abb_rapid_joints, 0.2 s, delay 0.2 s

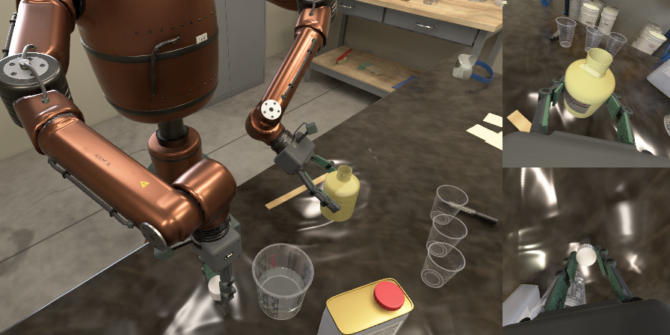R joints 70 43 -73 44 -91 77 -75, 697 -294 61, 0 0 -100, -100 2 0, 40. L joints 83 25 -101 82 -152 77 -63, 705 85 67, 80 27 -53, 31 -95 0, 82. Torso joints 537. Camera 1006 -470 673, -57 49 -66, 66 75 -1
T_ROB_R: MoveAbsJ [70.1,43.0,-73.4,44.0,-91.3,77.0,-74.7], vmax, fine, tool0;
T_ROB_R: g_MoveTo 40.4;
T_ROB_L: MoveAbsJ [82.7,24.8,-100.9,81.9,-152.0,76.8,-63.5], vmax, fine, tool0;
T_ROB_L: g_MoveTo 81.8;
Set_torso [537.0];

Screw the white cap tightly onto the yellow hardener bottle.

T_ROB_R: MoveAbsJ [76.2,46.2,-72.9,55.0,-90.4,83.8,-100.2], vmax, fine, tool0;
T_ROB_R: g_MoveTo 31.4;
T_ROB_L: MoveAbsJ [83.5,19.5,-99.6,79.5,-150.7,80.0,-63.6], vmax, fine, tool0;
T_ROB_L: g_MoveTo 72.3;
